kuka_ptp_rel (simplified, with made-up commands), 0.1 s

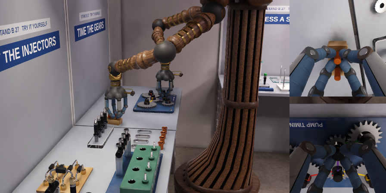R joints 32 76 -128 129 53 -72 62, 378 -64 73, 0 0 -100, 70 71 0, 20, tips 0 -19 177, 20 0 177, 0 21 177, -20 0 177. L joints 62 71 -111 98 67 -73 -16, 624 346 56, 0 0 -100, -51 86 0, 16, tips 0 17 179, 18 0 179, 0 -18 179, -19 0 179. Torso joints 444. Base. Camera 163 2208 742, 15 -95 -29, -99 -15 0

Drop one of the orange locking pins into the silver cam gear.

R: GRIP(5.5)
L: GRIP(9.3)
L: SET_thumb({thumb_x 0.0, thumb_y -3.2, thumb_z -2.3})
L: SET_index({index_x -5.5, index_y 0.0, index_z -2.9})
L: SET_middle({middle_x 0.0, middle_y 5.4, middle_z -2.9})
L: SET_ring({ring_x 5.6, ring_y 0.0, ring_z -3.0})
